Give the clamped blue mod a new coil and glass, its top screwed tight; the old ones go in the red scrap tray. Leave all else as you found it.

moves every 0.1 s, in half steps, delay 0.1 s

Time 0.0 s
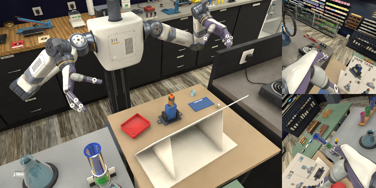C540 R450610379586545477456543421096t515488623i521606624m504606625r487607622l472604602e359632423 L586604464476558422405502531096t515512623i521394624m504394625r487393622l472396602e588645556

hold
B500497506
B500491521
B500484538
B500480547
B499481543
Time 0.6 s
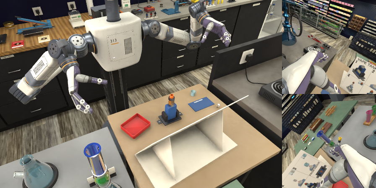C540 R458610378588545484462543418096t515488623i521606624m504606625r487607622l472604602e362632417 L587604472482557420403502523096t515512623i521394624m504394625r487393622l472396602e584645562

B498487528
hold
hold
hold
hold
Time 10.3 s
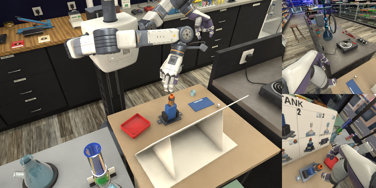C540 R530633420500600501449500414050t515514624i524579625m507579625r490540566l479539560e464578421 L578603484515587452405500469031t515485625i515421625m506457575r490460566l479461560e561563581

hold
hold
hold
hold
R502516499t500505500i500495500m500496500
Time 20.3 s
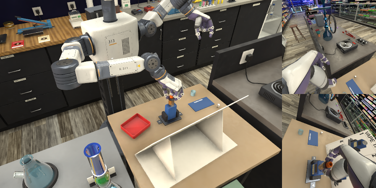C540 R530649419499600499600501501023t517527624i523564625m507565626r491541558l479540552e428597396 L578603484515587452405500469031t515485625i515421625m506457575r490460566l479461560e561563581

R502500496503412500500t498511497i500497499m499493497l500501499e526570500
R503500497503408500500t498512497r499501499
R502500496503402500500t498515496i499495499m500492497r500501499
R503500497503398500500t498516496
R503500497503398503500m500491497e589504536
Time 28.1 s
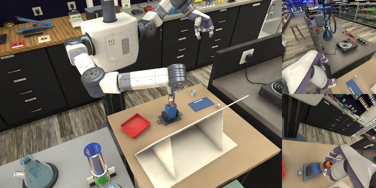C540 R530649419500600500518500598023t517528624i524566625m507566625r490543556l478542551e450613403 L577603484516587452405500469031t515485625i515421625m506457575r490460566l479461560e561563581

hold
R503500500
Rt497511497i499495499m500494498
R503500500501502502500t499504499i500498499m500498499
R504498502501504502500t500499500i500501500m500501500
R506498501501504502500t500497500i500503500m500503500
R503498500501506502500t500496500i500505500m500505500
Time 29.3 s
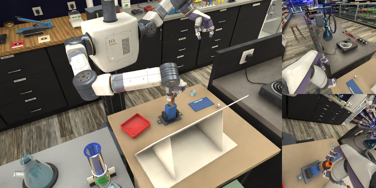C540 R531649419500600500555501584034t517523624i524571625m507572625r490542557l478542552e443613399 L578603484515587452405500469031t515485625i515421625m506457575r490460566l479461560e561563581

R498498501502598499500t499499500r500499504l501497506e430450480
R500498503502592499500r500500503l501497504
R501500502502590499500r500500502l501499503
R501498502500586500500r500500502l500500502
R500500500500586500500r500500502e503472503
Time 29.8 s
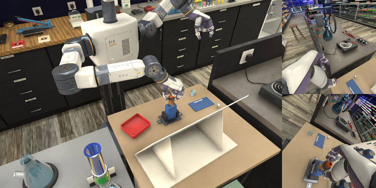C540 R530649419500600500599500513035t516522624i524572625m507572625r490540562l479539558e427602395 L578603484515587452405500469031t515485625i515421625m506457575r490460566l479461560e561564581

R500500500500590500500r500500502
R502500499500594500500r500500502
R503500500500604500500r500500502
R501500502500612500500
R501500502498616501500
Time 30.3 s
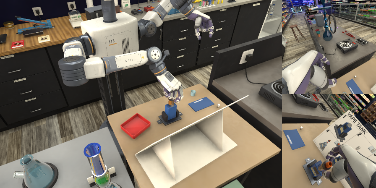C540 R530649419500600501575500433035t516522624i524572625m507572625r490540565l478539559e434595398 L577603484516587452405500469031t515485625i515421625m506457575r490460566l479461560e561563581

R500500500498614501500e597486550
R500500500500614503500
R500500500500614503500e589484562
R500502503500616503500e583490564
R500500503500598503500
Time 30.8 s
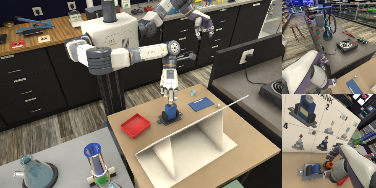C540 R531649418501600500482500402035t516522624i524572625m507572625r490540566l478539559e457592410 L578603484516587453405500469031t515485625i515421625m506457575r490460566l479461560e561563580

R498500504501556504500
hold
hold
R500500500500500500500
Rt499505500i500497500m499495500
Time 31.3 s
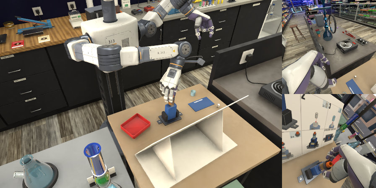C540 R530649419500600500449500414035t516522624i524572625m507572625r490540566l478539559e465593416 L577603484516587452405500469031t515485625i515421625m506457575r490460566l479461560e561564581

hold
R500502500502498499500i500497500
R497500500502496499500t500504500i500497500m500495500
R497500500500490500500t500504500i500497500m501500500
R498500501500478500500t500499500i500497501m500501500
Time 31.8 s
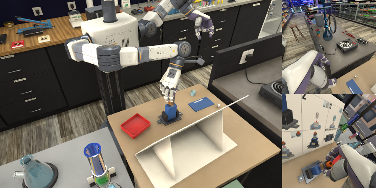C540 R530649419500600500451500413026t515526625i524568625m506567625r490540566l478539559e465593416 L578603484515587452405500469031t515485625i515421625m506457575r490460566l479461560e561564581

R500500500500456500500i500497501e475478485
R499500498500424500500t500505499i499500500m500496499e451454475
R499498498500398500500t501512497i499497498m500493498r500500497l501500498
R497498500500388500500t501515497i499497498m500492498
R499498498502386499500t500515496i500495499r500500497l501501497
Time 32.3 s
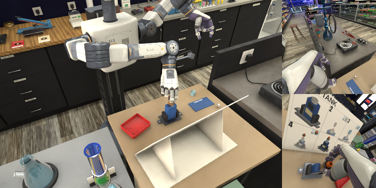C540 R530649419500600500511500401024t516527624i523566625m506566625r490540565l479539558e456586410 L578603484515587452405500469031t515485625i515421625m506457575r490460566l479461560e561563581

R499498498502384499500t499515496i499495499m500492498r500500497l501500497
R499498498502386499500r500500497e405524453
R499498498500392497500m500492497r500500497l500500498
R500498497500398497500r500500497l500500498
R500498497500406497500e452532479
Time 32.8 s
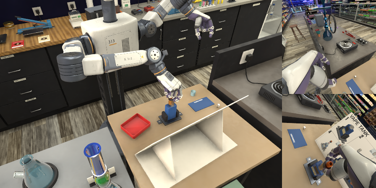C540 R530649419499600500590501456023t517528624i523566625m506566625r490540560l479540555e433591398 L578603484515587452405500469031t515485625i515421625m506457575r490460566l479461560e561564581

R500498497502412499500r500501497l500501498
R502498499502414499500
R503498497502414499500e505562493
R503498497502416499500t498515496i500495499r499501499l500501499e522576498
R502498499502410499500
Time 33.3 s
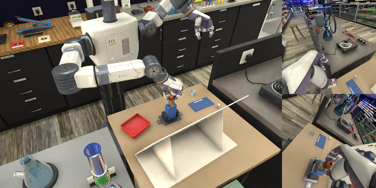C540 R530649419500600500595500533023t517528624i523566625m507566625r491541557l479541552e427601395 L577603484515587452405500469031t515485625i515421625m506457575r490460566l479461560e561564581

R503500497502402499500
R503500497500394500500r500502499l500501499
R503498500501388502500
R503498500503408500500e588496539
R503498500503450500500
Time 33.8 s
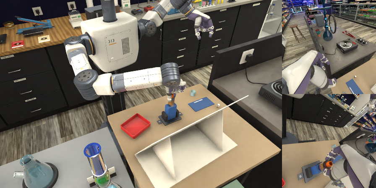C540 R530649419500600500532500595023t516528624i524565625m507566625r490543556l478542551e444613400 L577603484516587452405500469031t515485625i515421625m506457575r490460566l479461560e561563580

R501498502500484500500
hold
hold
Rt499508498i500498499m500496498
R503498500501502502500t500501500i500499500m500499500
Rt500498500i500502500m500502500
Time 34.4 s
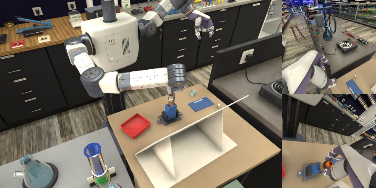C540 R530649419501600500519500598023t516528624i524566625m507566625r490543556l478542551e450612403 L577603484516587452405500469031t515485625i515421625m506457575r490460566l479461560e561563581

R501500502500506500500t500496500i500504500m500504500
R501500502500522500500t499494500i500506500m500506500r500499502l500499501
R500500500500542500500t499494499i500505500m500504500r500498504l500499502
R499500498500572500500t499497500r500497505l501498505
R499500498500598500500r500499506l500499503e414488464
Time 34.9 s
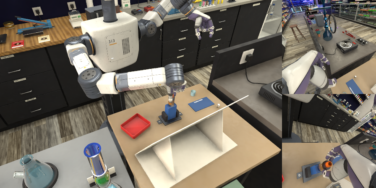C540 R531649419500600500535500594035t516522625i524572625m507572625r490542558l478541552e446613401 L578603484515587452405500469031t515485625i515421625m506457575r490460566l479461560e561563581

R497500500500606500500t499501500l501498505
R498498501502600499500r500500504l501499504e431444482
R501498502502592499500
R501500502500588500500r500500502l500500502
R501500502500586500500
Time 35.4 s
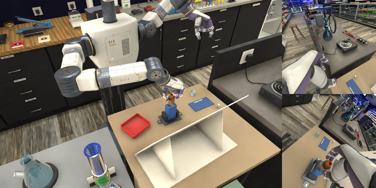C540 R530649419500600500594500534036t515521624i524573625m507572625r490540565l479539558e428603395 L577603484515587452405500469031t515485625i515421625m506457575r490460566l479461560e561564581

R500500500500588500500r500500501e507472505
R500500500502590499500
R500500500500598500500
R500500500500604500500
R503498500498612501500
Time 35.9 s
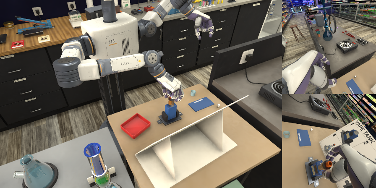C540 R530649419500600501590501456036t515521624i524573625m507572625r490540566l478539559e431594397 L577603484516587452405500469031t515485625i515421625m506457575r490460566l479461560e561563581

R501500502498614501500e595480544
R501500502498616501500
R500500500500614503500e593496554
R498502501503614503500e589486562
R498500501500616503500e579490562
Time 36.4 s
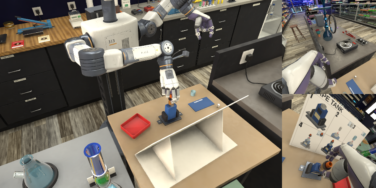C540 R530649419501600500510500401036t515521624i524573625m507572625r490540566l478539559e453591407 L578603484516587453405500469031t515485625i515421625m506457575r490460566l479461560e561563580

R500500503500594503500
R500500503500550503500
R500500500501516502500
hold
hold
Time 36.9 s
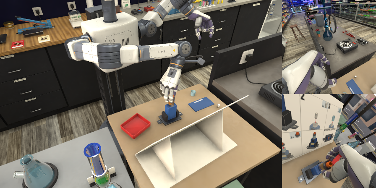C540 R530648419500600500449500414036t515521624i524573625m507572625r490540566l478539559e465591417 L578603484515587452405500469031t515485625i515421625m506457575r490460566l479461560e561563581

hold
Rt500504500i499496500m500495500
R501502502500498500500t500505500i499495500
R501500502500496500500m500495500
R498500501498494501500t500504500i500495500m500495500
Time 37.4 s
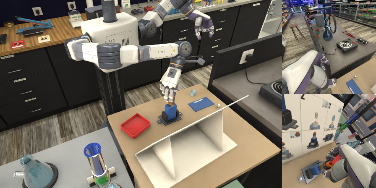C540 R531649419500600500449500414030t515524624i524570625m507569625r490540566l478539559e465591417 L578603484515587452405500469031t515485625i515421625m506457575r490460566l479461560e561563581

R500500500498482501500t500504500i500496500m500499500
R500500500500464500500t500502499i500499500m499498499
R500500500503432500500t500508498i500498499m499496498r500500498l501500499e457504463
R500500500500404500500t501513496i499495498m499492497r500500497l501500497
R499500498500390500500t501514496i499493498m500492497
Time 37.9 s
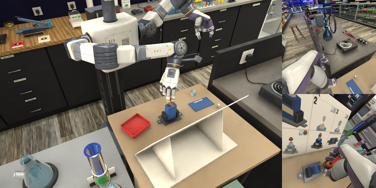C540 R531649419500600500475500403025t515527624i524567625m506567625r490540566l479539559e461590413 L578603484515587452405500469031t515485625i515421625m506457575r490460566l479461560e561564581

R500498500500386500500t501514496r500500497
R500500500502386499500r500500497l501500498e407506449
R500500500502384499500l501500498
R500500500502388499500r500500497l500500498
R502500499502392499500t500514497l500500498e428528471
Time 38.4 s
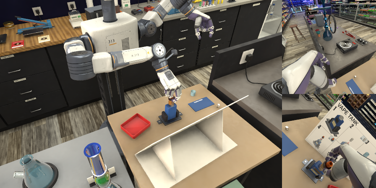C540 R530649419499600500569501428023t516528624i523565625m506566625r490540561l479539555e439592400 L577603484515587452405500469031t515485625i515421625m506457575r490460566l479461560e561563581

R502500499502402499500
R502500499502410499500t499514496r500501497l500501498
R502500499502412499500
R502500499502412499500
R504500499500412500500
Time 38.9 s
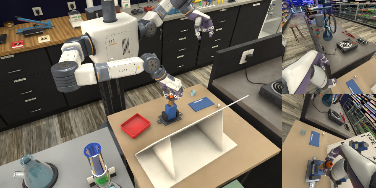C540 R530649419499600500600501508023t516528624i523565625m506566625r490541557l479540552e427600395 L577603484515587452405500469031t515485625i515421625m506457575r490460566l479461560e561564581

R504500499500408500500r499501499l500501499
R503500500501402502500
R503500500501394502500
R503500500501390502500
R504500502501402502500m500494498r500501499l500501500
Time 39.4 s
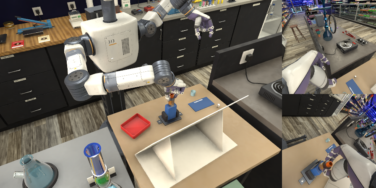C540 R530649419500600499560501580023t516528624i523565625m506566625r490542556l478541551e439612398 L577603484516587452405500469031t515485625i515421625m506457575r490460566l479461560e561563581

R503500503501442502500
R503500503501480502500
Rt497514496r500501500
hold
R501500502500500500500
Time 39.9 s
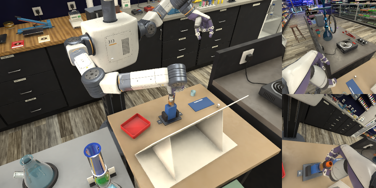C540 R530649419501600500519500598023t517528624i524565625m506566625r490543556l478542551e450613403 L577603484516587452405500469031t515485625i515421625m506457575r490460566l479461560e561563581

hold
hold
hold
R504500502500502503500t497510498i499496499m500496499
Rt499503500i500499500m500499500
